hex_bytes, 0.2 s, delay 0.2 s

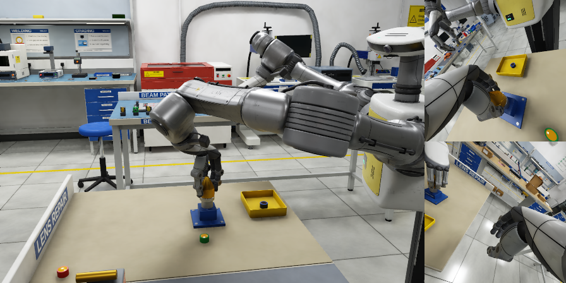R 105 270 1182, 0 100 0, -100 0 -6, 30, tips 15 28 134, 25 74 135, 7 74 135, -11 75 131. L -15 375 868, 0 100 0, -57 0 -82, 34, tips 14 -25 134, 25 -75 136, 7 -75 136, -11 -67 131. Camera 1282, 0 28 96, 100 0 0

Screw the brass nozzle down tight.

803801800800800801B658008008008008008008008008008008008008067FE8007FA8083C697C7EF83F8027FA7C37FA8017C47F98007B2800
